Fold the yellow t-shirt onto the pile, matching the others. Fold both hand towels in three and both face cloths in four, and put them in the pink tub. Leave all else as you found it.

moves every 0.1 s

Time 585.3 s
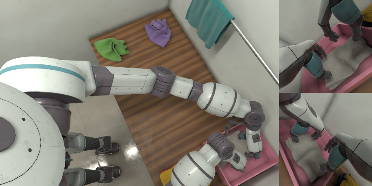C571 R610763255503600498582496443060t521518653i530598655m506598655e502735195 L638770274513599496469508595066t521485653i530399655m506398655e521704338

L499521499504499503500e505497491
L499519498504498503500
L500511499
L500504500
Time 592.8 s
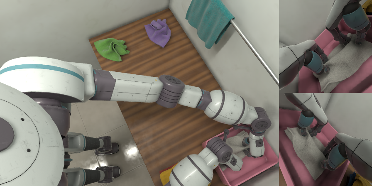C571 R611776254501600504581501442021t522529653i530573655m506568655e499737196 L643776271511599500473503596013t521462654i530427656m506430656e529698324

Rt501516497i499489496m500495497 Li499509499
Rt502528493i499482493m500491495 Lt501490498i499507498m500506498
Rt503535489i499477491m501488494 Lt502477493i499514494m500510496
Rm501489495 Lt504466488i499520490m501514494
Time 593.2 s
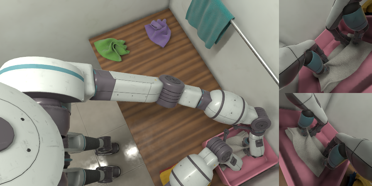C571 R611776254501600504581501442006t522539652i531565654m506565654e499737196 L643776271511599500473503596008t521460654i529432655m506431655e529698324

Rm501489495 Lt504464486i499522489m501514493
Rt502528490i498482492m500488495 Li500521491m501513494
Ri498481492m500487495
Rt502529490i498480492
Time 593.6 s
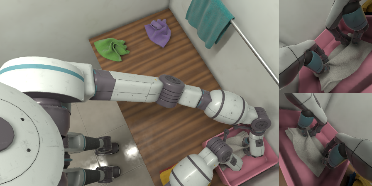C571 R611776254501600504581501442003t523539652i535562653m505563655e499737196 L643776271511599500472503596005t524459654i533434655m506432655e529698324

Rt502530489m501487494 Lm501513494
Rt502531489i494483492m502487494
Rt503531489i499480491 Lt501465486
Ri499479491
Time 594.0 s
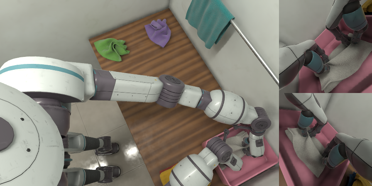C571 R611776254501600504581501442002t523540653i531562654m507562655e499737196 L643776271511599500472503596005t524459654i534434655m507433655e529698324

hold
Lm500513494
Rt503532488i500480491
Li495520491
Rt503533488
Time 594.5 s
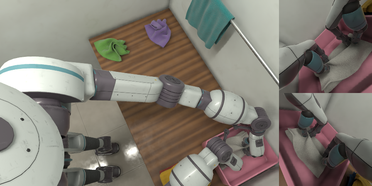C571 R611776254501600504581501442001t521539653i528561654m508562655e499737196 L643776271511599500472503596005t523459654i531433655m507434655e529698324

Ri500480491
hold
Ri500479490
Rt503534487 Lt503465486
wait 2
R498504499t503529490i500484493m499492495
R499503499t501509497i501504500m498510499
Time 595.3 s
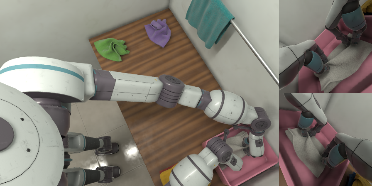C571 R611775254501600504581501441001t523540653i533561654m508562655e499737196 L643776271511599500473503596005t523459654i529433655m507434655e529698324

R499502500t499486500i499526501m498527500
R499501500t498477500i498531501m499531500
R500500499t499474500i497528499m499526499
R500499500t499480499i497524497m499520498
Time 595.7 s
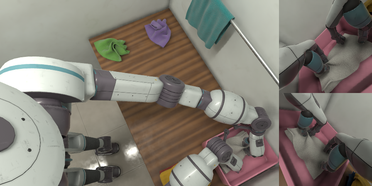C571 R611775254501600504581501442054t521519653i530592655m506594654e499738195 L643776271511599500473503596005t523459654i529433655m507434655e529698324

R500497500t500488499i497517497m500514498
R500495500501500501500t500499500i500504500m500505500
R501494500t500507500i501499501m500501501 Li500521491
R501494500501500501500t501517500i501491501m500496501
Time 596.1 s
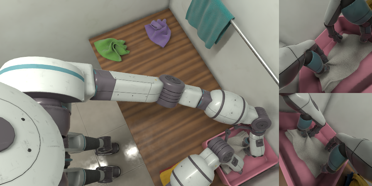C571 R611773254500600505581503442065t521517652i529601654m506603654e500737195 L643776271511599500473503596005t523459654i530433655m507434655e529698324

R500494500t500503501i501499501m500500501
R500494500500500501500t500499501i500497501m500497501
R500495500500500502500t500499500i500498500m500499500
R501495500t501512498i500490499m500495499
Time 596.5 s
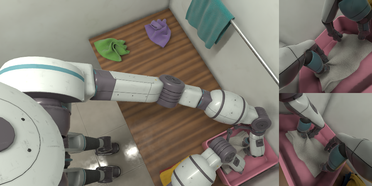C571 R611770254499600505581504442059t521520653i530598655m506601654e501737196 L643776271511599500472503596005t523459654i530433655m507434655e529698324

R501497500501500501500t500499500i500499500m500499500
R500499500t500497500i500501500
Rt499492501i500505501m500499501
R500500500i500502500m500498500
hold
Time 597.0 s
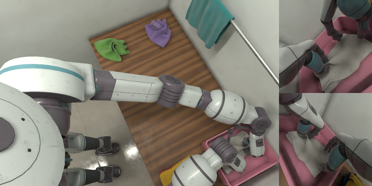C571 R611769254498600506581505442058t521519653i530597655m506598654e501736196 L643776271511599500472503596005t523459654i530433655m507434655e529698324

R500500500t500499500
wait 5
R500501500
hold
hold
hold
R502504499500501500500
R503508498500502500500
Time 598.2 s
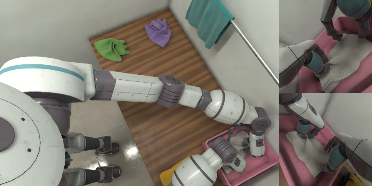C571 R611769254498600506581505441058t521519653i530597654m506598654e501736196 L643776271511599500472503596005t523459654i530433655m507434655e529698324

R504510498500503500500
R503510498500503500500
R502510498500502500500 Lt502464486
R501511498500502500500e500500499
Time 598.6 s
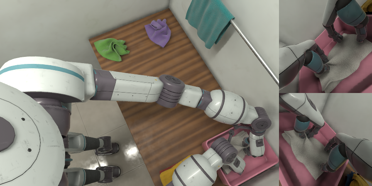C571 R612774253498600506579506438058t521519653i530597654m506598654e501737197 L643776271511599500472503596005t523459654i530433655m507434655e529698324

R501510499500501500500
R501509499 Li499522491m500513494
hold
R500504500 Li501522490
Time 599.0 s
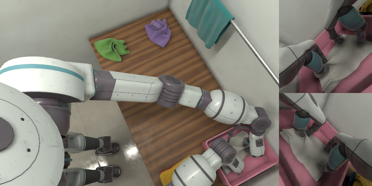C571 R612776253498600506578505438057t521519653i530596654m506597654e501737197 L643776271511599500472503596004t521459654i525433655m505435655e529698324

Ri500501500m500501501 Li504522490
Lt504463485
Li502523490
Rt500503500i500497500m500498500 Lm501513493
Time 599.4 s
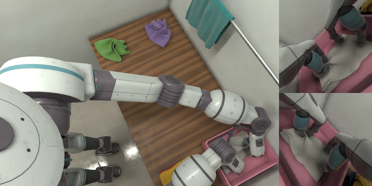C571 R612776253498600506578505438057t521519653i530596654m506597654e501737197 L643776271511599500472503596004t523459654i530434655m505435655e529698324

Rt500505500i500496500m500496500
Ri500496500 Lt501463485i496521490
Rt500504500i500496500m500496500
Rt500504500i500496500m500496500
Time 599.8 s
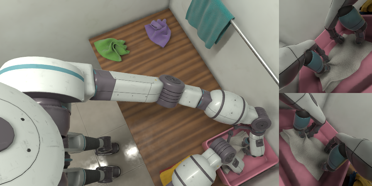C571 R613776252498600506578505438050t521523653i530593654m506594654e501737197 L643776271511599500472503596003t526459654i534435655m504437654e529698324

Rt500504500i500496500m500496501 Lt500462485m503510495
Rt500504500i500496500m500496501
Rt500504500i500496500m500496501
Rt500504500i500496500m500495500
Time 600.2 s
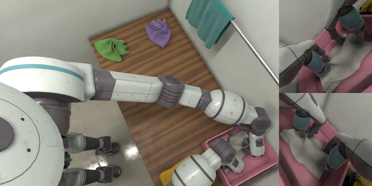C571 R612776252498600506578505438042t521527653i530588654m506589654e501737197 L643776271511599500472503596003t526459654i535435655m507437655e529698324

Rt500505500i500496500m500495500 Lm500511494
Rt500505500i500496500m500495500
Rt500505500i500496500m500496500
Rt500505500i500496500m500496500
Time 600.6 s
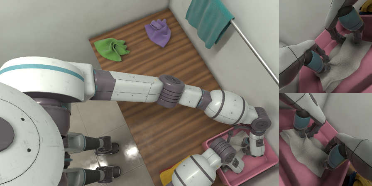C571 R612776252498600506578505438033t521531654i530584654m506583654e501737197 L643776271511599500472503596003t526459655i535435655m506437655e529698324

Rt500506499i500496500m500496500
Ri500496500m500496500
Rt500506499i500495500m500496500
Rt500505500i500495500m500495500
Rt500501500i500494500
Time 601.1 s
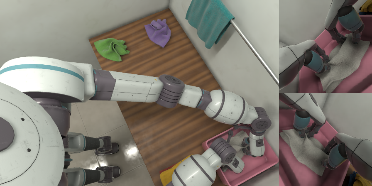C571 R613776252498600506578505438025t521534654i529580655m506579654e501737197 L643776271511599500472503596003t526459655i535435655m506437655e529698324

Ri500494500m500495500
Ri500493500m500495500
Rt500502499i500492499m500495500
Ri500491499m500494499
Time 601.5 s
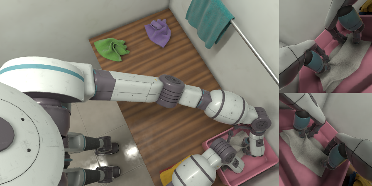C571 R613776252498600506578505438024t521531654i529575656m506575655e501737197 L643776271511599500472503596003t526459655i535435655m506437655e529698324

Ri500496499m500494499
Rm500494500
Rm500495500
Rt500509498i500493498m500498499
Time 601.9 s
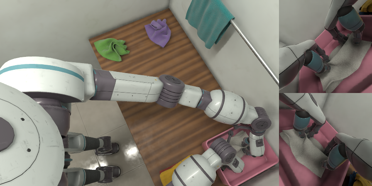C571 R613776252498600506578505438022t521529654i529573655m506571655e501737197 L643776271511599500472503596003t526459655i535435655m506437655e529698324

Rt501522495i500485495m501495496
Rt503533491i500479492m501491495
Rt503535489i499478491m501490495
hold
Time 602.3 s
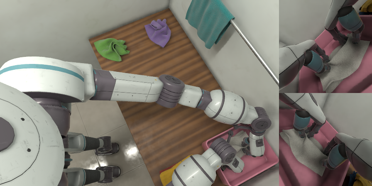C571 R612776253498600506578505438015t522534653i531569654m506570653e501737197 L643776271511599500472503596003t526459655i535435655m506437655e529698324

Rt503533488i499478491m500491496
Rm500491496
Ri499477491m500490497
Rt502534488
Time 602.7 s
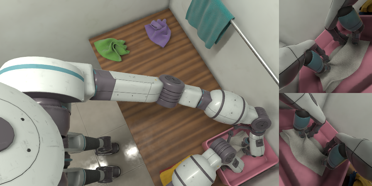C571 R612776252498600506578505437012t523534653i534567655m506567653e501737197 L643776271511599500472503596003t526459655i535435655m506437655e529698324

Rt502535488m501490496
Rt502536488i495478491m501490496
hold
Ri496476490m501490496
Rt504537487i499475489m501489495
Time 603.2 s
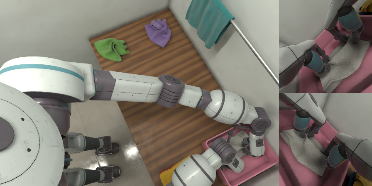C571 R613776253498600506578505438011t521534654i530567655m506565654e501737197 L643776271511599500472503596003t526459655i535435655m506437655e529698324

Ri499475489
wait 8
L501502500t499466487i494518492m501508495
L501500500t497487495i495502498m500492500
L501499500t495514499i497478501m500475501
L501499501t496524499i498469500m500470501
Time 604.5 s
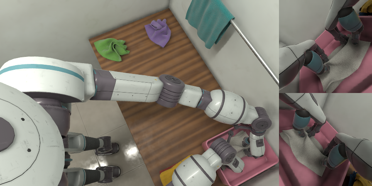C571 R613776253498600506578505438011t522534654i531566655m506565654e501737197 L643775271511599500472503596020t523463653i531424655m506422655e529698324

L501498501t497529499i497473499m500475499
Rt503538486 L500497500t499517499i497476497m500484499
L500497500t500505499i498489498m500493499
L500497500t500499500i500498500m500497500
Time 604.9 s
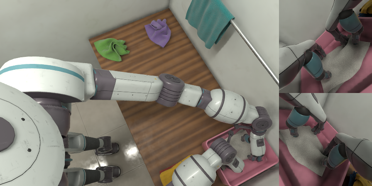C571 R613776253498600506578505438011t522534654i530566655m506565654e501737197 L643774271511599501472503596066t521485653i529396653m506401654e529698325

L501495500i501504501
L500495499
L500496499
L500496500
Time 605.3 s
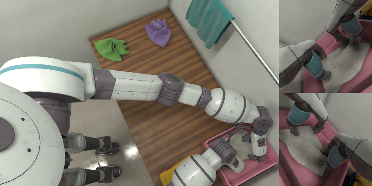C571 R613776253498600506578505438011t522534654i530566655m506565654e501737197 L643772271511599500472503596063t521484653i530400654m506401654e529698326

L500495500
L500496500
L500498500
hold
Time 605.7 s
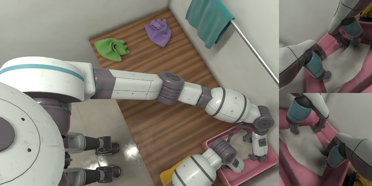C571 R613776253498600506578505438011t522534654i530566655m506565654e501737197 L643769271511599500472503596063t521484653i530400654m506401654e528698327

hold
L500500500
hold
hold
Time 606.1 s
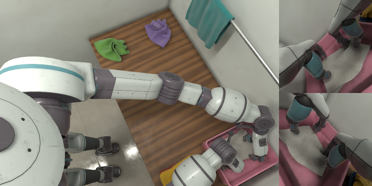C571 R613776253498600506578505438011t522534654i530566655m506565654e501737197 L643769271511599500472503596063t521484653i530400654m506401654e528697327

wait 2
L500505501
L500509501500501501500
L500513501
L500512500500501501500
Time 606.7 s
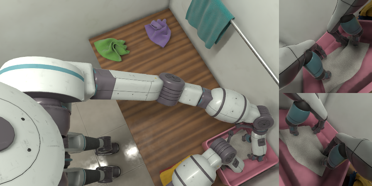C571 R613776253498600506578505438011t522534654i530566655m506565654e501737197 L643772271510599500473503596063t521484653i530400654m506401654e529697325

L499513501
L500511501500501501500
L500507501
hold
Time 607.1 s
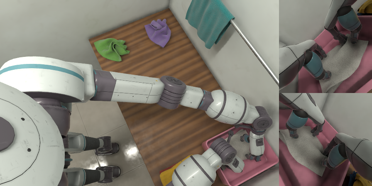C571 R613776253498600506578505438011t522534654i530566655m506565654e501737197 L643776271509600500474503597063t521484653i530400654m506401654e530696322

Li500501500
hold
L500502500t500499500i500502500m500502500
Lt500495500i500505500m500505500
hold
Li500505500m500505500
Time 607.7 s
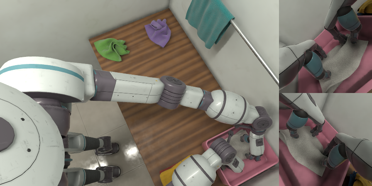C571 R612776253498600506578505438011t522534654i530566655m506565654e501737197 L643776272509600500474502597056t521481653i530404654m506405654e530697322

Lt500496500i500505500m500505500
Lm500505500
Lt500496500i500504500m500505500
Lt500496500i500504500m500505500
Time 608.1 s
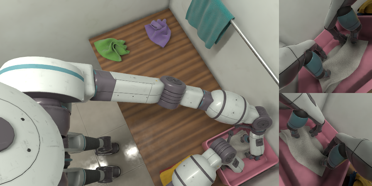C571 R612776253498600506578505438011t522534654i530566655m506565654e501737197 L643776272509600500474502597048t521478653i529409654m506410654e530697322

Lt500496500i500504500m500505500
Lt501496500i500504500m500505500
Lt501496500i500504500m500505500
Lt500496500i500504500m500505500
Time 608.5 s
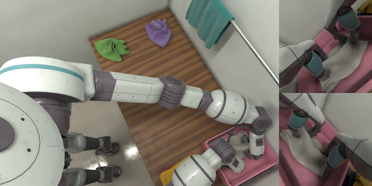C571 R612776253498600506578505438011t522534654i530566655m506565654e501737197 L643776272509600500474502597039t521474653i529413654m506416654e530697322

Lt500496500i500504500m500505500
Lt500496500i500504500m500505500
Lt500495500i501504500m500505500
Lt500495500i501504500m500505500
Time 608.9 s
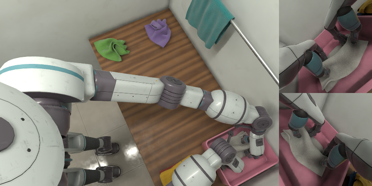C571 R612776253498600506578505438011t522534654i530566655m506565654e501737197 L643776272509600500474502597032t521471653i529417654m506421655e530697322

Lt500495500i500504500m500505500
Lt500495500i500504500m500505500
Lt500494500i500505500m500506500
Lt500494500i500505500m500506500
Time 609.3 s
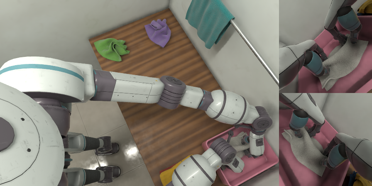C571 R612776253498600506578505438011t522534654i530566655m506565654e501737197 L643776272509600500474502597023t521467653i530422655m506426655e530697322

Lt500493500i500505500m500506500
Lt500493499i500506500m500507499
Lt500498499i500506500m500507499
Li500507499m500503498
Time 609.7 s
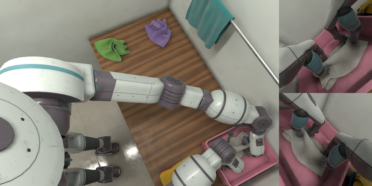C571 R612776253498600506578505438011t522534654i530566655m506565654e501737197 L643776271509600500474502597016t521465654i530427655m506432656e530697322

Li500508499m500502499
Li500508499
Lt500496499i500504499
Lt501484496i499509496m500506497
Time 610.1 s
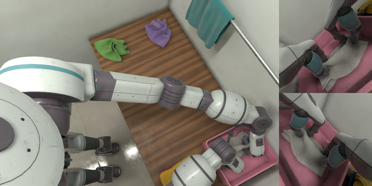C571 R612776253498600506578505438011t522534654i530566655m506565654e501737197 L643776271509600500474503597015t521467654i530432656m506432655e530697322

Lt503472492i499516493m501510495
Lt504464488i499522490m501512494
hold
hold
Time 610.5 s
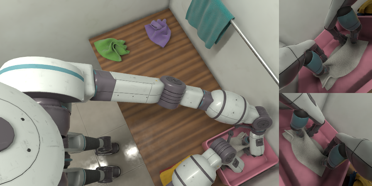C571 R612776253498600506578505438011t522534654i530566655m506565654e501737197 L643776272509600500474502597009t521462653i530433655m506433655e530697322

Lm501512494
Lt504467488
hold
Li498522490m501513494
hold
Li496521491
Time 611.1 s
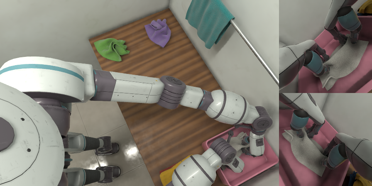C571 R612776253498600506578505438011t522534654i530566655m506565654e501737197 L643776271509600500474502597007t523463653i537437654m507433655e530697322

Lt502466488i492517493
Lm500514494
Lt502465487i491517492
Lt503464487i493519491m500514494
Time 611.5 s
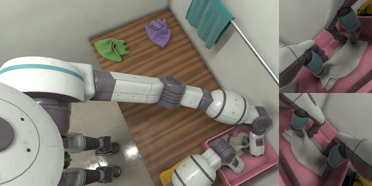C571 R613776253498600506578505438011t522534654i531566655m506565654e501737197 L642776271509600500474503597007t521462653i529435655m507435655e530697322

Li496521490
hold
Li501522490
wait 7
R498499502500500500500 L502498500501500499500
